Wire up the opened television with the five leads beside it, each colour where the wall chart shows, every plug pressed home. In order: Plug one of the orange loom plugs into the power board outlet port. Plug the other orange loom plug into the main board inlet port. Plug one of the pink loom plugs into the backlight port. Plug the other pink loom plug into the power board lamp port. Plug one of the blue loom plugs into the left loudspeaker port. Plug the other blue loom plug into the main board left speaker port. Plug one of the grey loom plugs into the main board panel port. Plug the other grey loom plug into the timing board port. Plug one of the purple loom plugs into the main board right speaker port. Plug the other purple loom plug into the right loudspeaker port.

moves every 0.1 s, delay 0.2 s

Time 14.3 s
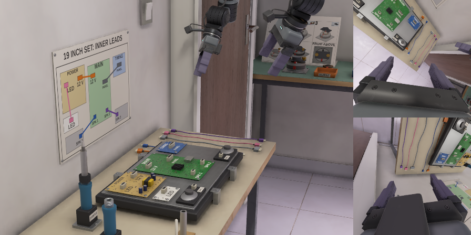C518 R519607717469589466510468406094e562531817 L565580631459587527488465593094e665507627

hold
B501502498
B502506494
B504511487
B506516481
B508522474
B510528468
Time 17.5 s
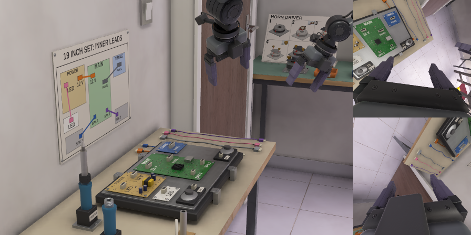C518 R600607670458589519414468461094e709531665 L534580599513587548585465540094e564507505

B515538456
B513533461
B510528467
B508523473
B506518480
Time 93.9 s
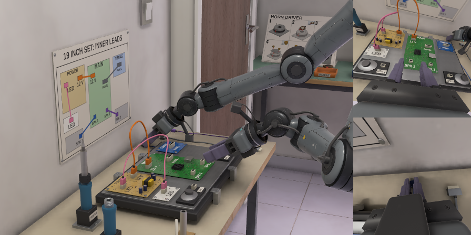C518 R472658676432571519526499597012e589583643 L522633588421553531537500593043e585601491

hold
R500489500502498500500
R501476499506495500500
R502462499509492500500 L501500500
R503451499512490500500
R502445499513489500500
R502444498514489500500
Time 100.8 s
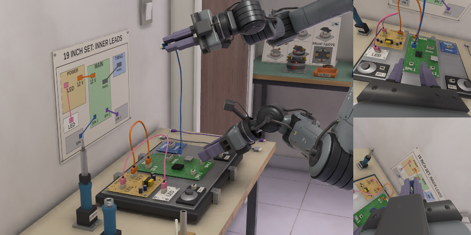C518 R492558585406533505473415546012e579559663 L515633590422558523530502595038e574598499

L494500502
hold
hold
hold
L496500502500498500500
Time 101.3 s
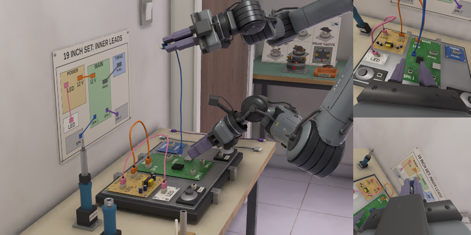C518 R492558585406533505473415546012e579559663 L510633592424563517526504597037e570596503

L493500503500497499500e491496509
L490499505500496499500e488494510
L488500504499496499500e491494511
L490500504e494495507
L492500502500499500500e495497501
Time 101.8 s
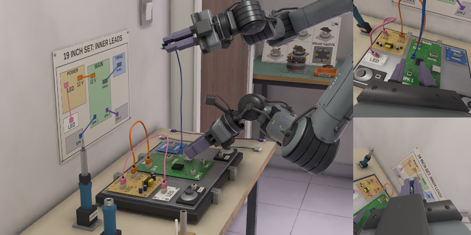C518 R492558585406533505473415546012e579559663 L507633594424563513521505598037e567594508

Le497499499
hold
hold
L500500500500500500463
hold
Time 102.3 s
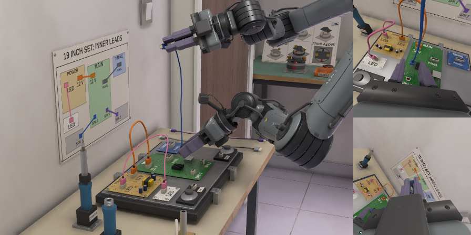C518 R492558585406533505473415546012e579559663 L504633595424564512519505598037e565593508

hold
hold
hold
hold
hold
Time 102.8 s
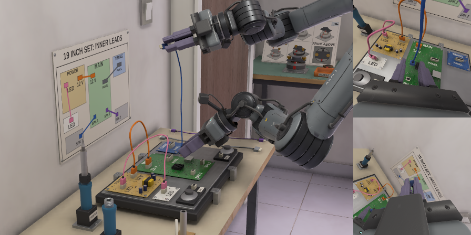C518 R492558585406533505473415546012e579559663 L504633594424564512519505598020e565593508

hold
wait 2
R504503499 L504502499501503499500
R509506497 L509504497501507498500e505503479
R514509495 L515507494502510497500e508503468
R515511494 L516509493502511497500
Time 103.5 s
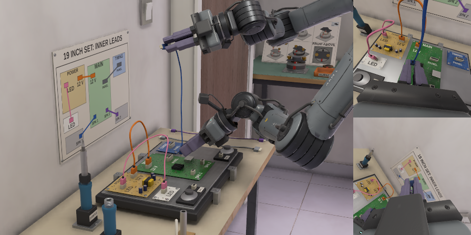C518 R493559585406533505473415546012e579558664 L505634595424564514521504598012e566594507

R511513497 L514511495502509497500
R507514499500500499500 L509511498502505498500
R504514499 L504511499
R501513499 L502511499
R500508500
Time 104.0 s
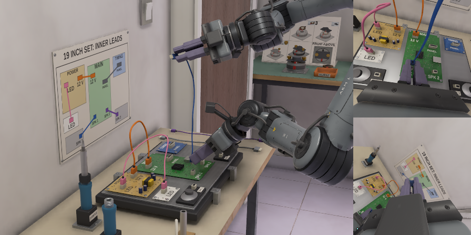C518 R500566583406533505473416546012e576550666 L512639592431567527536500593012e573596493

hold
L500500500
hold
L500501500
L500503500
L500505500499500501500
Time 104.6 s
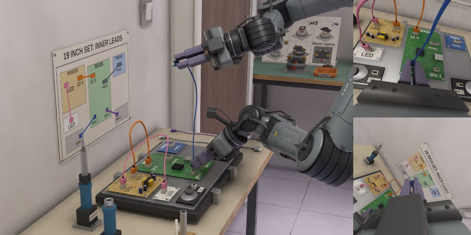C518 R500568583406533505473416546012e576549666 L512642592431567527536500593012e573597493

L500505500
L500505499
L501506498
L501508498
L502510498
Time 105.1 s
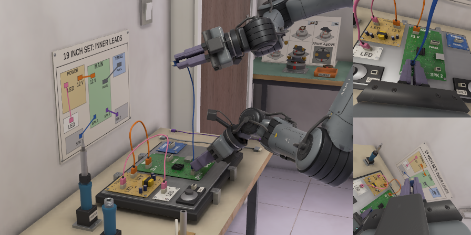C518 R500568583406533505473416546012e576549666 L512643592430566527536501593012e573597494

L502510498
L502511498
L502509498499500498500
hold
L502510497
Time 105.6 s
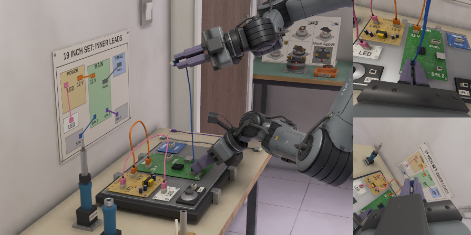C518 R500568583406533505473416546012e576549666 L512645592429565527536500593012e574597493

hold
hold
L501506499
L500503500498500498517
L500502500
hold
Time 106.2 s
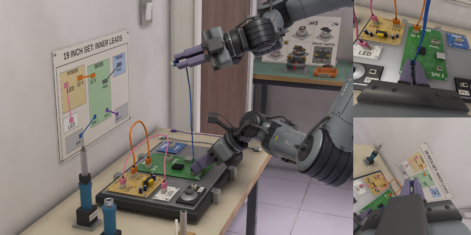C518 R500568583406533505473416546012e576549666 L512645592429565527536500593012e574597493

hold
hold
L500500500500500499500
L502499499
L509492496
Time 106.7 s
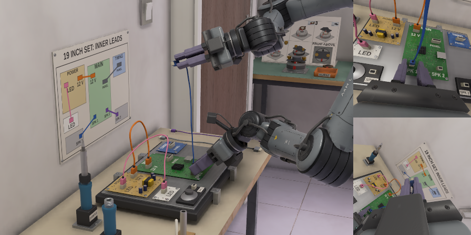C518 R500568583406533505473416546012e576549666 L512645592430566527536501593029e574597494

L516483492
L517470485500504501500
R500501500501500500500 L513461477501507502500e485482460
R501505498504498499500 L504458471501510502500
R502509497508496497500 L495459470501512502500
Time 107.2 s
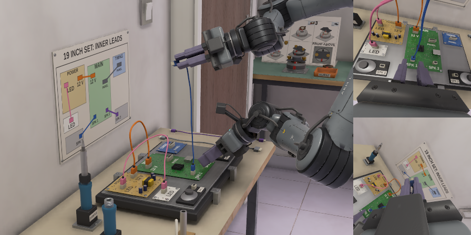C518 R500569583406533505472415546012e576549666 L519635587431566530540500592029e572595488

R505515497512493495500 L493461471501513502500
R508520496516491494500 L493463471502513502500
R508522495518490493500 L492466467502513502500e507469452
R508524494521489492500 L491470459501513502500e498454449
R509528494523488491500 L489476451501512501500
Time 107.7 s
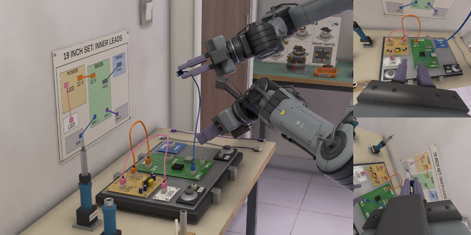C518 R503576581408540502462411523012e579555666 L517614571437562546559500581029e575584460

R510529494523487491500 L488484446501511500500
R510529494523487490500 L488490444501510500500
R510528494523488491500 L487492444501509501500
R510528493523488491500 L486492445502508501500
R510529494524487491500 L486492446502508501500
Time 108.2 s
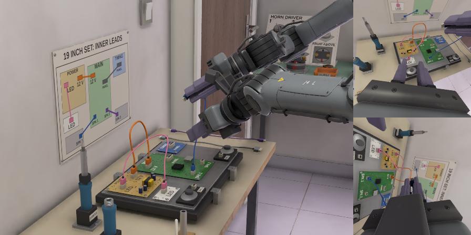C518 R508593577417556502446421469012e587572660 L510603540447560560575501566029e578544430

R511531493524487490500 L488493450501508501500
R513533492523488490500 L491495462501506501500
R514536492523488491500 L494496475501504501500
R514536492524488491500 L498499488
R514535492524488490500
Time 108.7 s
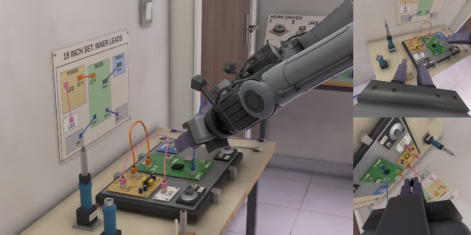C518 R515611573427567511448455427012e588579650 L504600516454558568583501556029e580515426

R515536491523488490500
R513535491521489491500
R509533494515492494500
R506530497509495496500
R503525500
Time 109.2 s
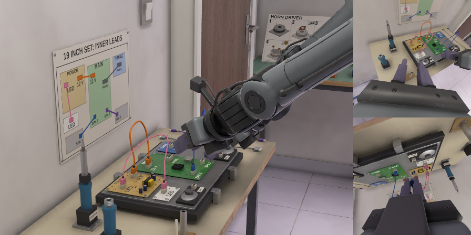C518 R521630569434571525461496408012e587582639 L504600516454557568583501556029e580514426

R501519500
R500510499
R500503500500500500500
R500500500
hold
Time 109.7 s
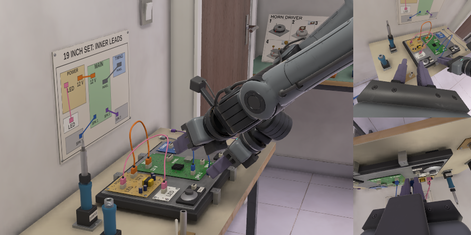C518 R522638569435571526463500407012e585581637 L504600516454557568583501556029e580514426

R498500500
R492502499
R485503498
R480504497500499500500
R480505497
R486508498
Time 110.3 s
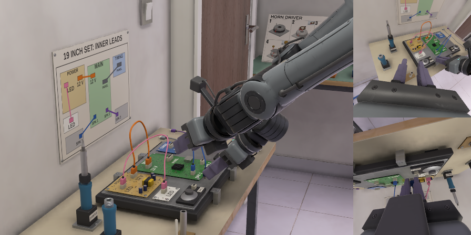C518 R519639568435571526463500407012e584580635 L504600516454557568583501556029e580514426

R493509499 L500500500
hold
hold
R500500500
R500502500500500501500
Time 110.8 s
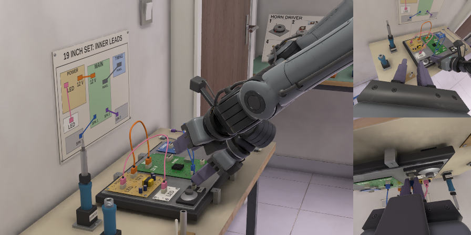C518 R512643567434571526464500407012e581577632 L504600516454557568583501556029e580514426

R500504500
R500504500
R500505501
R500507501
R501508502
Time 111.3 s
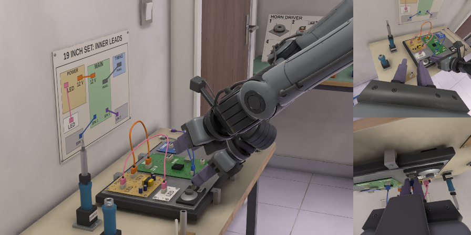C518 R512643567434570526464500407012e580577632 L504600516454557568583501556029e580514426

R501510502
R501511502
R501510502
R501510502
hold
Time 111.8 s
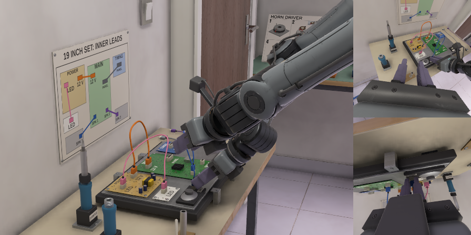C518 R512645567433569526464500407012e580576631 L504600516454557568583501556029e580514426

hold
R501506501
R500502500499500498517
R500501500
hold
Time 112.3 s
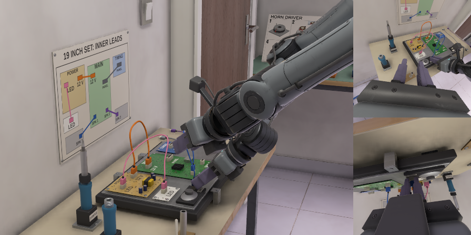C518 R512645567433569526464500407012e580576631 L504600516454557568583501556029e580514426

hold
hold
hold
R502499499
R509491497
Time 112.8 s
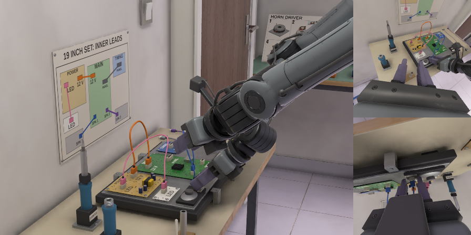C518 R512645567433570526464499407029e580577631 L504600516454557568583501556029e580514426

R516481495
R521467498497499501500
R522454504493498503500
R518447512489498504500
R512445519486498505500
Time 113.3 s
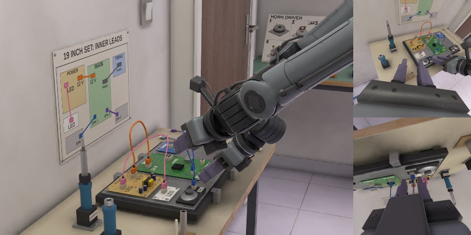C518 R519637566433570523464497407029e583579635 L504600515454557568583501556029e580514426

R507447526485499506500
R504452533484501506500
R497467545484508504500
R490483556484515502500 L501500502500500500531
R486494560484518502500 L503500511500499500500
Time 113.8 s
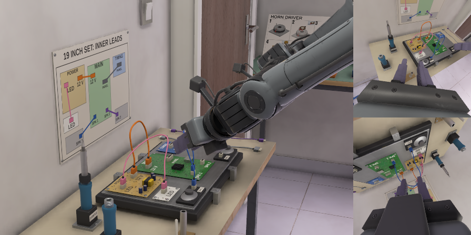C518 R525608578426567504468470410029e595582658 L504600516454557568583501556029e580514426

R484498561484519502500 L505501522
R484500562485518501500 L509502536500498500500
R485501561485518501500e538515501 L513502546499497499500
R485501561486518501500e533517493 L515501551499497499500
R484500561486518501500 L515501552500497500500
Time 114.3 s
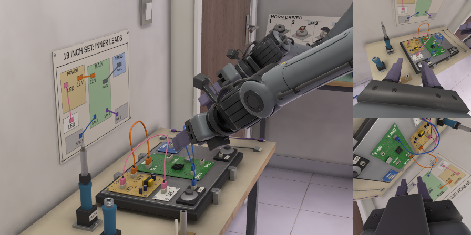C518 R518604610426567507445445437029e616585671 L507600525453557567582500557057e580523426

R483500561485518502500 L514501552500496500500
R484501561485518502500 L514501552499496500500
R485501562486518501500 L514501552499497500500
R485502560485518501513 L514502552500497500500
R485507553483520502500 L514502551500497499500
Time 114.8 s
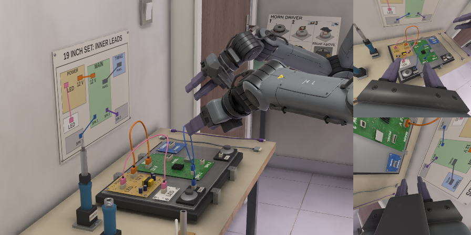C518 R509604643428568513431431477029e628594663 L515601553449559563578501563060e576558436

R487512546482521503500 L515502551500496499500
R489515536480523505500 L515502551499496500500
R490517528478526506500 L515502552499497500500
R490519524477527506500e495506482 L515501551500497500500
R490520523476526507500 L514501550500497499500
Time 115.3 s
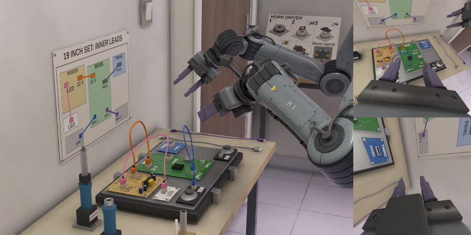C518 R501610672430570517438430534042e623597654 L523602585445559559574501568060e569586469

R490522521476526507500 L513503550500497499500
R490522522477526506500 L512506551500496500500
R490521523477526507500 L507516548500492501500
R490521522477527507500 L500527543501488502500
R490522521478526506500 L494536534502486503500
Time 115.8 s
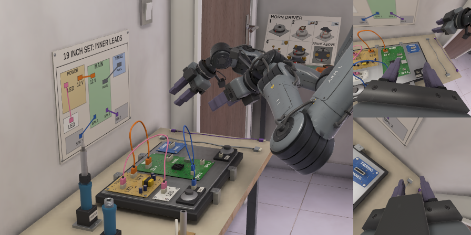C518 R497621684431570519471450581042e618599646 L530604610443560555570500572060e557586491

R490523518479524506500 L490542527502485503500
R489527514482520505500 L489544524502484503500e512501553
R488530510485516504500 L490541523502485503500
R489528508489512503500 L493532518501489502500
R491523504493509503500 L495522511501492501500
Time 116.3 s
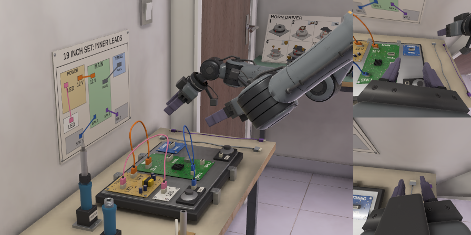C518 R490636695432571521520490598042e605595639 L525626630425555537545501589060e551578529

R494513501496505502500 L497513504
hold
hold
hold
R501508500
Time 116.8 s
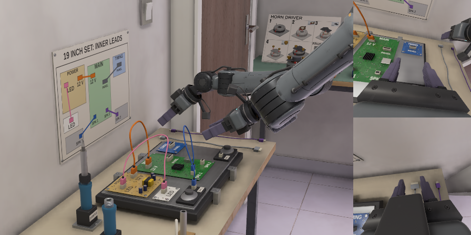C518 R487644697432570521531501595042e601593640 L523634635421553531536501593060e556580535

R501518500501500499500
R501523500
R500524501
R500520501
R500514500
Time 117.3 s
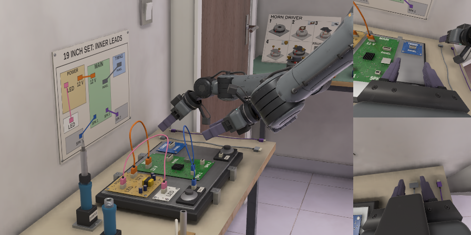C518 R487652697433571522530500595042e600592642 L523634635421553531536501593060e556580535

R501509500500500499500
R501504500
R500501500
R499500500500500500460
R499500500500500500460
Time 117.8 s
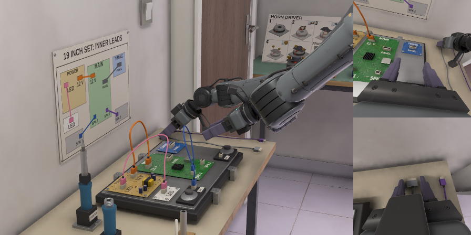C518 R487658697433571522531499595042e599590643 L523634635421553531536501593060e556580535

R500500500500500500460
hold
R500500500500500500467
hold
hold
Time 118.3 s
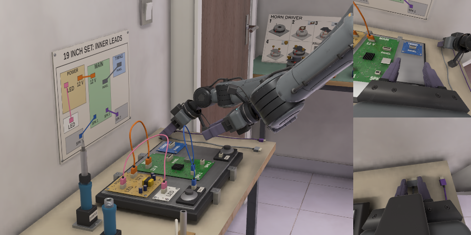C518 R487658697433571522531499595029e599590643 L523634635421553531536501593060e556580535

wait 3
R501487499502498500500
R501473499505495500500
R502459499509493500500
R502447499511491500500
R502441498511490500500e512506498
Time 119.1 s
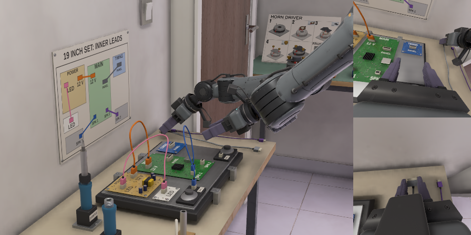C518 R488647697432569523524492597029e603594641 L523634635421553531536501593060e556580535

R501440498512490499500e508503501
R501440498512490499500
R502440499512489500500
R502440499512489500500
R503441498512489500500
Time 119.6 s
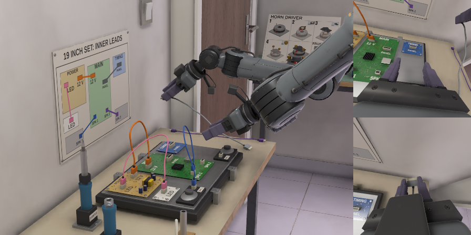C518 R489618696428565525508472596029e608596642 L523634635421553531536501593060e556580535

R506450490514487502500
R512463481517484504500 L500500500
R518479472520481507500
R522490466521479509500e537516491
R523496464521478510500
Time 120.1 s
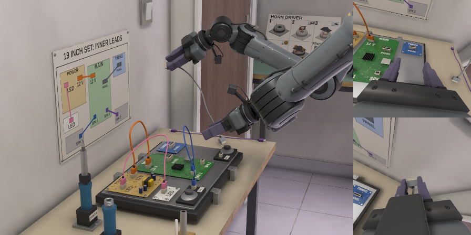C518 R494591688418553522484442580029e614598644 L523634635421553531536501593060e556580535

R522497464520479510500
R519491470517482508500
R514482478513486506500
R505470486507492504500
R498460490
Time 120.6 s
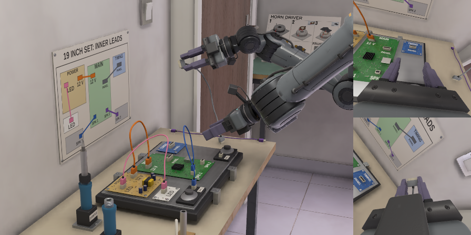C518 R506585670406534506473416547029e633602644 L524634635421553531537500593060e556580535

R494455487e471492509
R492456482e466491506
R490464475e469491501
R488473470e474493494
R486485465
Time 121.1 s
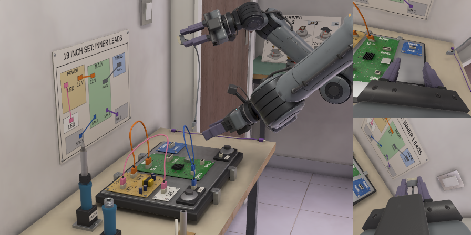C518 R503565663406533505473415545029e623600648 L523634635421553531536501593060e556580535

R485496461
R485500460
R486500462
R487500465
R488501469
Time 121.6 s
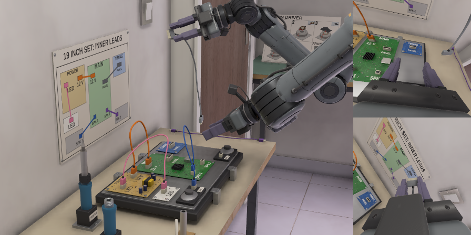C518 R495560643406533504472415546029e615598645 L523634635421553531536501593060e556580535

R490501475
R493500481
R495500488
R497500493
hold
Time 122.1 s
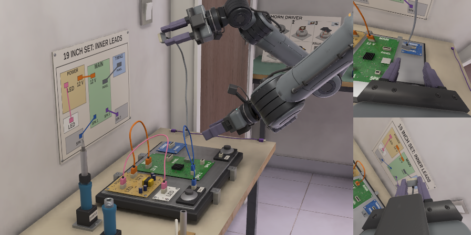C518 R490560628406533505473415545029e611594651 L523634635421553531536501593060e556580535

hold
R500500499
hold
hold
hold
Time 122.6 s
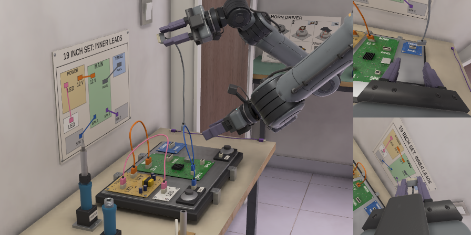C518 R489560627406533504473415546029e611594651 L523634635421553531536501593060e556580535

hold
hold
hold
hold
hold
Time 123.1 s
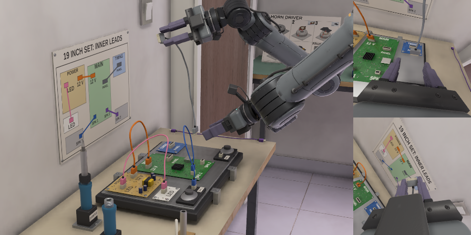C518 R489560627406533504473415545029e611594651 L523634635421553531536501593060e556580535

hold
hold
hold
hold
hold
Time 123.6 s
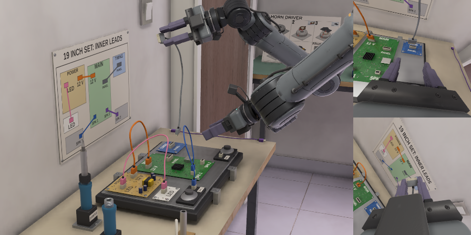C518 R489560627406533504473415546029e611594651 L523634635421553531536501593060e556580535

hold
hold
hold
hold
hold
